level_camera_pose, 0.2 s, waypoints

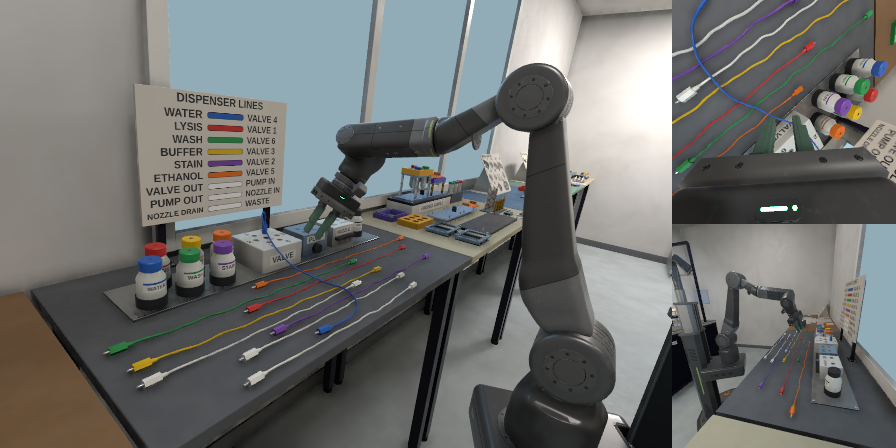R -29 268 845, -49 86 -14, -79 -50 -34, 24. Base. Camera 410, 3 28 96, 100 -9 0
R493567461451586486421450466024 B500500500

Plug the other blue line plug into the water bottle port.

R497570448454586478413451493024
